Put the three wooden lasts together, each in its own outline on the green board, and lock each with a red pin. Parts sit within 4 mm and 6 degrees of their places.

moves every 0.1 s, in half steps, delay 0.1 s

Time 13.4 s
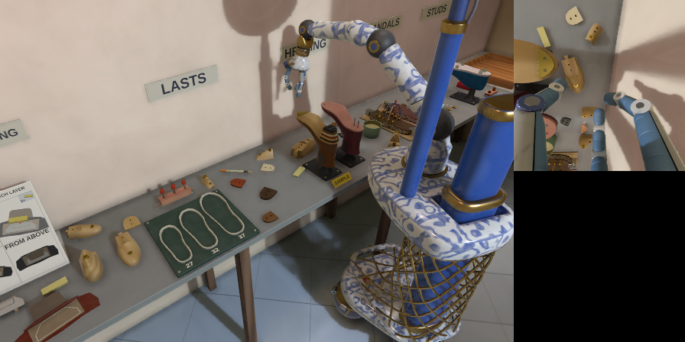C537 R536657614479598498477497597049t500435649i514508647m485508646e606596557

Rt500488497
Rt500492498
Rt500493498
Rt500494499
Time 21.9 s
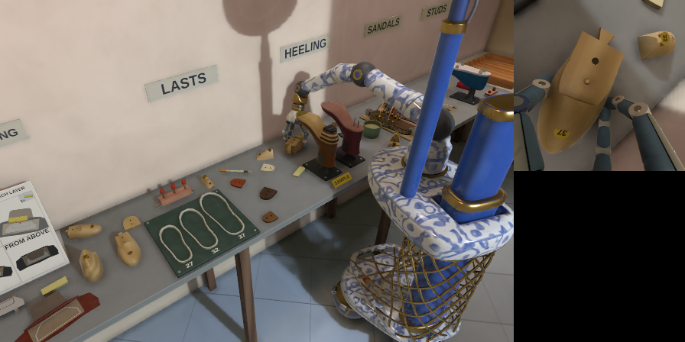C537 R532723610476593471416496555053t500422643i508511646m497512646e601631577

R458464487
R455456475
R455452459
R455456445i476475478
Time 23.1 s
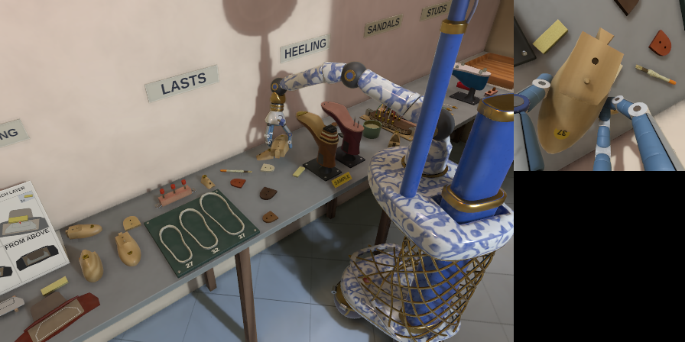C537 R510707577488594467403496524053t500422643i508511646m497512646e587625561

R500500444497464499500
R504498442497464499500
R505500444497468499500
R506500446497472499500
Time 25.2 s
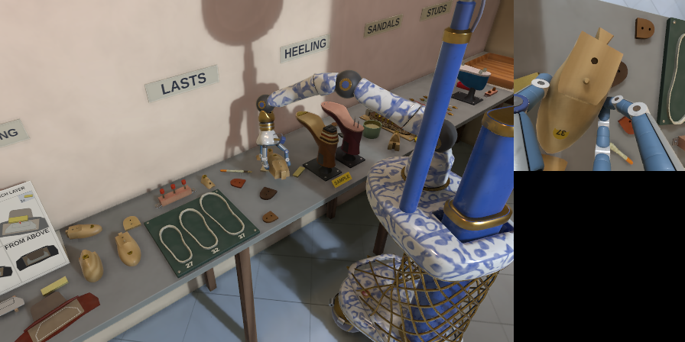C537 R505708537502593462401496483052t500421643i507510646m497511646e576623536

B496512500
B495516500
B493519500
B492522500
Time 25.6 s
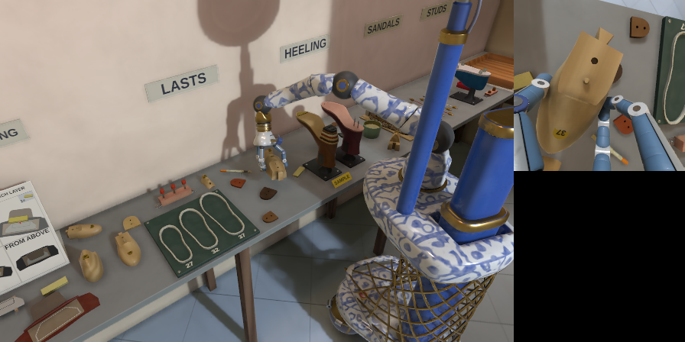C537 R500708534502593462401496483052t500421643i507510646m497511646e571623532

B491526500
B490529500
B489531499
Ri481475480m519471478 B488534499
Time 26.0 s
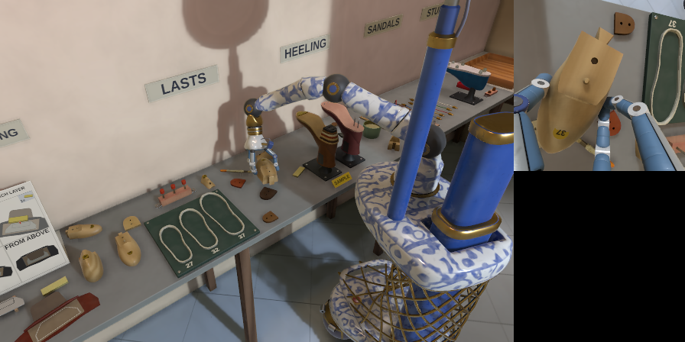C537 R492708528502593462401496483052t500421643i507510646m497511646e563623527

B487536500
B486538500
B486539500
B486540499
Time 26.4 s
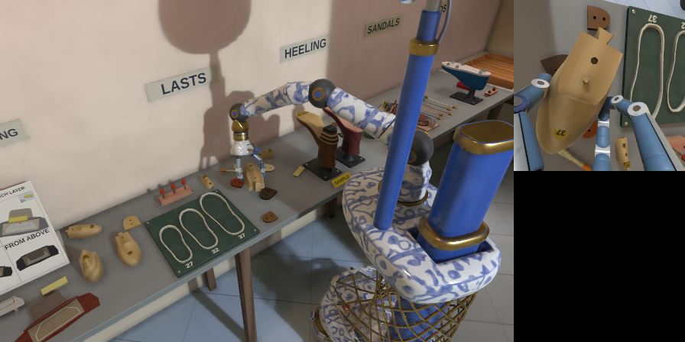C537 R478708519502593462401496483052t500420643i508509646m497510646e549623518

Ri482475481m518471478 B486540500
B486540500
B486540500
B486539499
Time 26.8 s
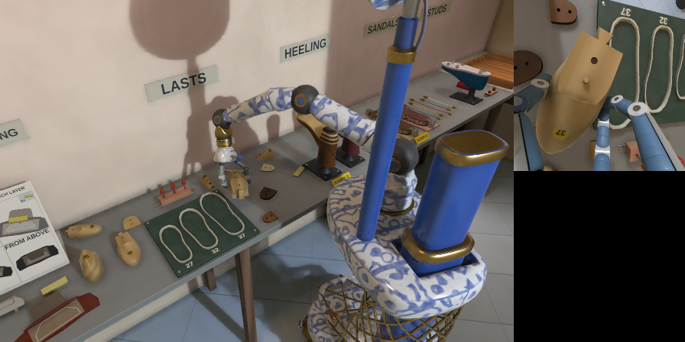C537 R463708508502593462401496484052t500420643i508509646m497510646e534623507

B486538499
B487536500
B488534500
B489532500
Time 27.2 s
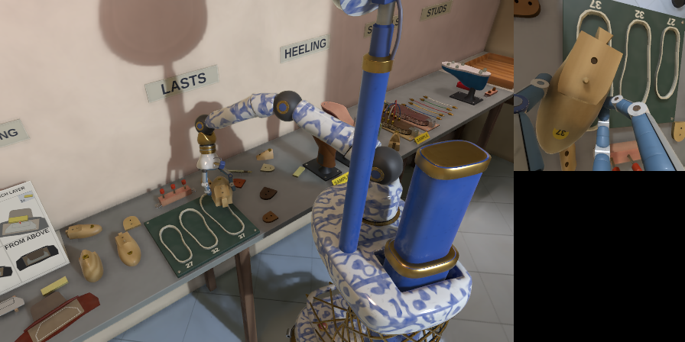C537 R448708498502593462401496484052t500420643i508509646m497510646e520623497

B489530500
B490527500
B492523499
Ri483475482m517471479 B493520499
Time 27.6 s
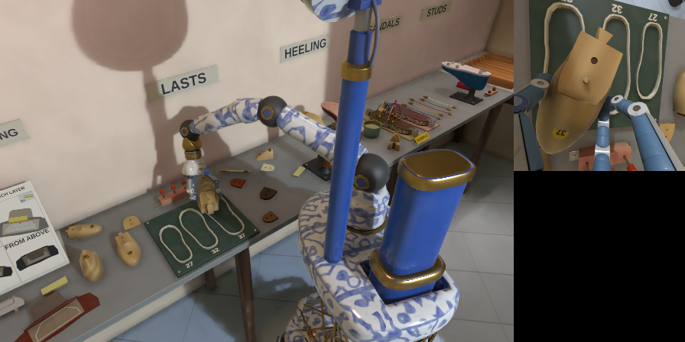C537 R437708490502593462401496484052t500420643i508509646m497510646e508623489

B494516500
B496513500
B497509500
hold
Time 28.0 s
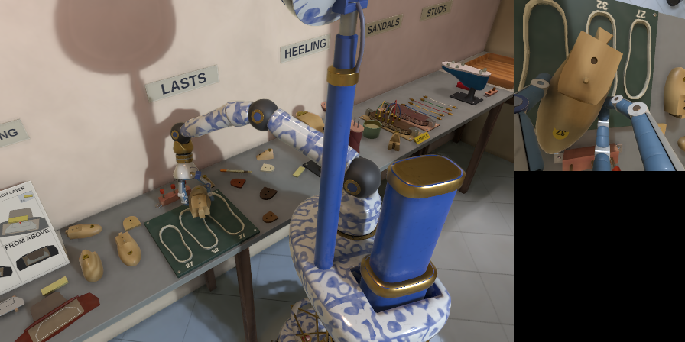C537 R430708486502593462401496484052t500420643i508509646m497510646e502623485

hold
hold
hold
hold
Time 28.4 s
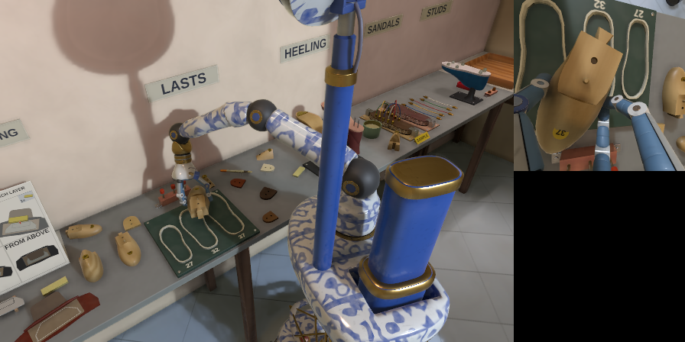C537 R430708486502593462401496484052t500420643i508509646m497510646e501623484

Ri484474482
hold
hold
R510506506500492500500
R522516510500484500500t500542503m516471480
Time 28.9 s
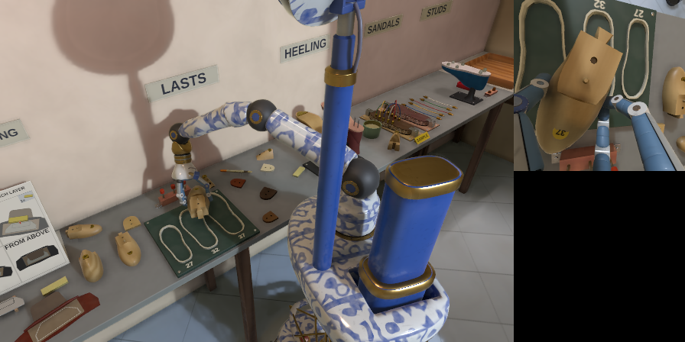C537 R430708486502593462402496483052t500420643i508509646m497510646e501623485

R529522513501476497500
R530524515501468497500
R528526516500468500500
R527524514499472498500
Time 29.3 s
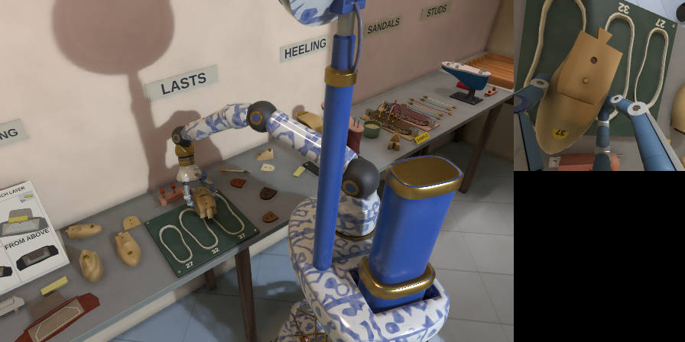C537 R436713489510593464407496464052t500420643i508509646m497510646e501626487

R525518511499478498500
R519514510499486498500
R513508506499492498500
hold
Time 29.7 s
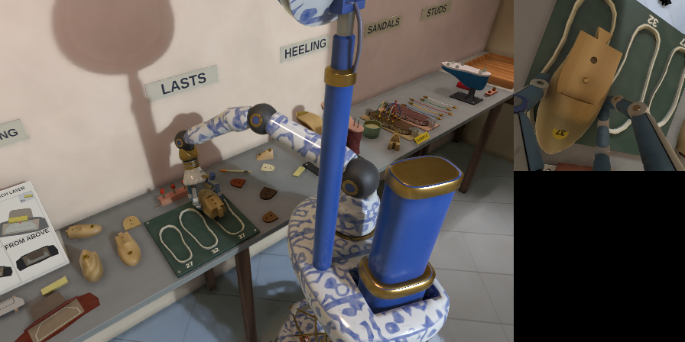C537 R441718491516592465413496451052t500420643i508509646m497510646e501629488

Ri485474483
hold
hold
R506504503501500502500
R516510507502498503500
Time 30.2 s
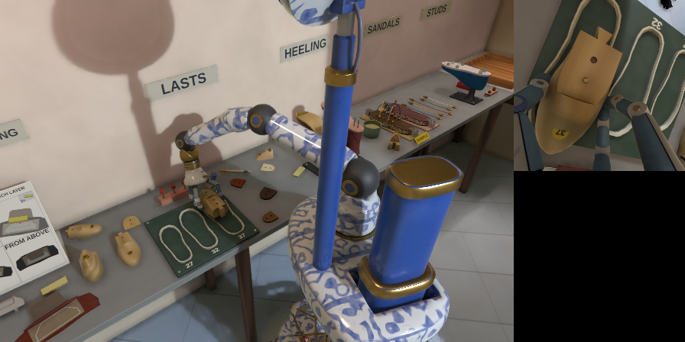C537 R441718491516592465413496450052t500420643i508509646m497510646e501629488

R516514507
R509516504
R504514502500500500500
R503512501
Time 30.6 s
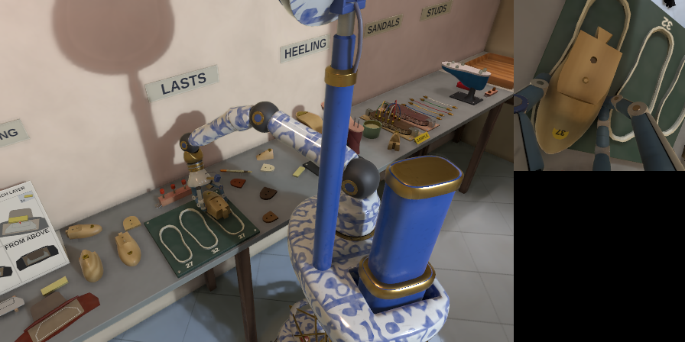C537 R443721492515593465414495449052t500420643i508509646m497510646e503628489

hold
hold
Rt500515504i497491495m503488494
Rt500495500i506504500m493504500
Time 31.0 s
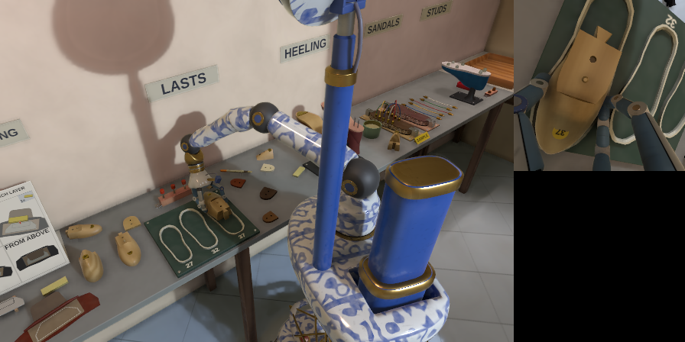C537 R444722493515593465414494449052t500419642i509508646m498509645e503628490

Rt500496500i506504499
R500502500t500496500i506505499m493504500
Rt500495499i504504500m493504500
Rt500494498i500501501m491505501
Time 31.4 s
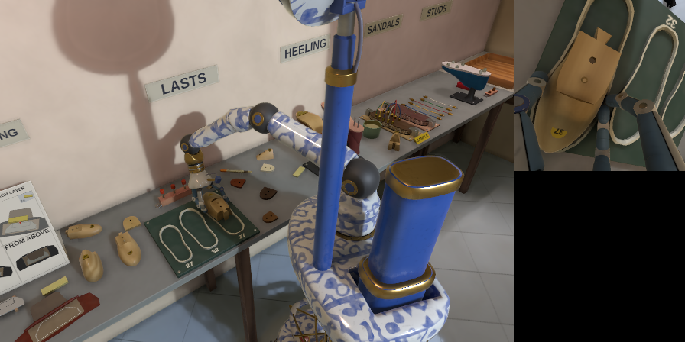C537 R444723493515593465414495449062t500414642i515512645m495511643e503628490

Rt500492497i498499501m488506503
R500502500t500492497m486507506
Rt500493497m488505505
Rt500494497i499499500m491503505
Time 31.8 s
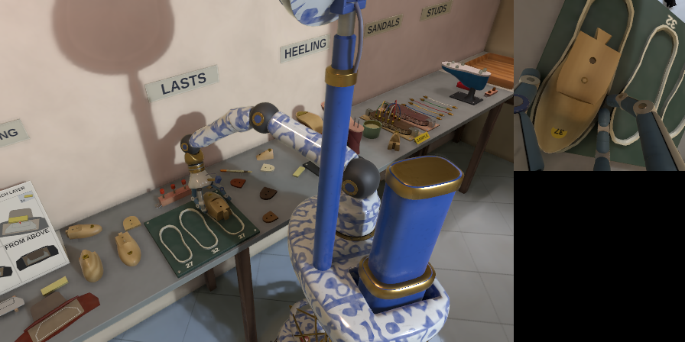C537 R444722493515593465414495449070t500404639i514512646m492513642e503628490

Rt500493496m493501504
Rm495499504
R500502500t500494496m497497503
R500486500m498497503
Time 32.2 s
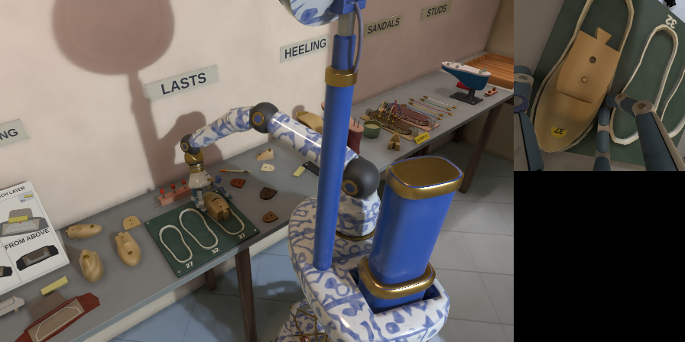C537 R444722493515593465414495449074t500396634i513511646m492512643e503628490

R500466500m497497503
R499442498t500502502m497500503
R499428498t500505504i501498500m497500501
R499428498t500507506m497499501
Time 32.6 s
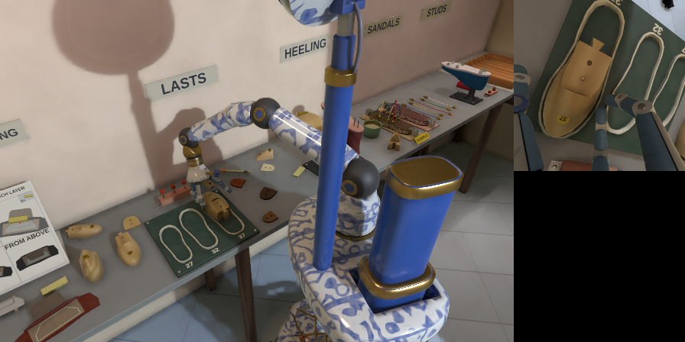C537 R443713493515593466414495449076t500395634i513511646m488510647e504624489

R497434499t500506505i502498501m498499500
R497448499t500505504
R499466498t500504503m499499500
R499484498t500504502
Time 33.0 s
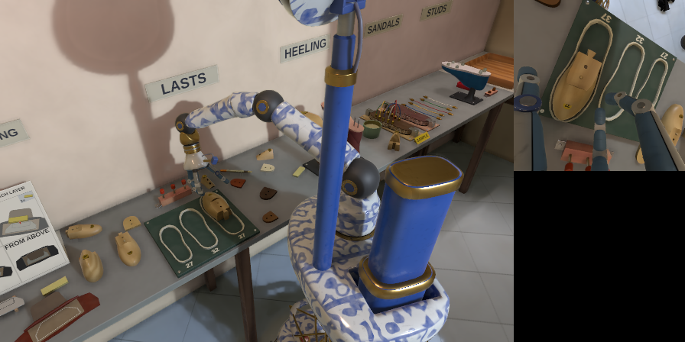C537 R443700492515593466414495449072t500402640i515509647m486509647e506617487

R500494500
hold
Rt500499499
Rt500498499
B499502500
